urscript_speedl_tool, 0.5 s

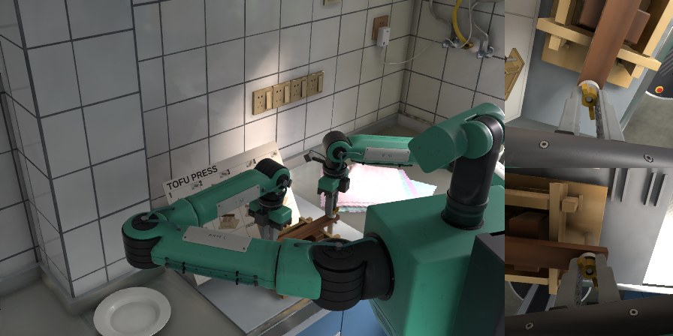R 242 903 1366, 0 100 0, 54 0 84, 16. L 54 903 1202, -1 100 0, 76 1 -65, 16. Base. Camera 1048, 1 49 87, 100 -1 0

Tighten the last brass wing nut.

speedl(in_tool([0.000, 0.000, 0.000, 0.00, 0.01, 1.73]), a=5) # right
rq_move(255) # right
speedl(in_tool([0.001, 0.000, 0.000, 0.00, -0.01, 1.79]), a=5) # left
rq_move(255) # left
set_base([0.000, 0.000, 0.000])
